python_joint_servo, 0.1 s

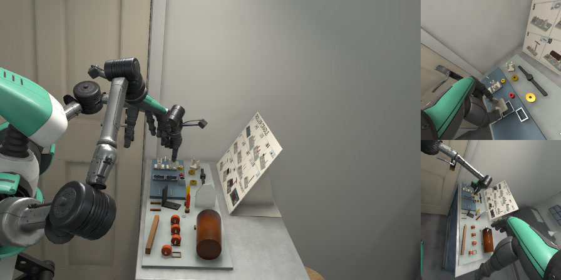R joints 134 45 -63 100 -69 97 -157, 405 -100 1235, 0 -1 -100, 71 71 -1, 96, tips 15 -12 123, 21 106 124, 4 106 125, -13 107 122, -28 104 102. L joints 136 43 -121 85 81 -102 113, 590 339 988, -1 0 -100, -16 -99 0, 14, tips 16 -25 124, 16 -64 125, 6 -45 62, -10 -42 56, -22 -42 51. Torso joints 169. Base. Camera 260 -1162 1648, 28 89 -35, 96 -26 10
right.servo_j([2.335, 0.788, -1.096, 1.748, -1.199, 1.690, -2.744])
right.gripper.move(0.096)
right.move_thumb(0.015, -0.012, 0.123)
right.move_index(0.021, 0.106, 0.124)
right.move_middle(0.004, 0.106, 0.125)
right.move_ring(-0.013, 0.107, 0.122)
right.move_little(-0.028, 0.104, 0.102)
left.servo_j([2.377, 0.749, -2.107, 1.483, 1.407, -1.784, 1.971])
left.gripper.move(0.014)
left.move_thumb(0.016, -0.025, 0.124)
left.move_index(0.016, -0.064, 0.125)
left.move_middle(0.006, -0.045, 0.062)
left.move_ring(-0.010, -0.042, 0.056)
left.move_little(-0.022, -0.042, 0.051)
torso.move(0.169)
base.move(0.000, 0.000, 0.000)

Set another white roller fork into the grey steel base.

left.servo_j([2.337, 0.778, -2.118, 1.517, 1.375, -1.750, 2.004])
left.gripper.move(0.000)
left.move_thumb(0.017, -0.038, 0.121)
left.move_index(0.017, -0.051, 0.121)
left.move_ring(-0.010, -0.043, 0.056)
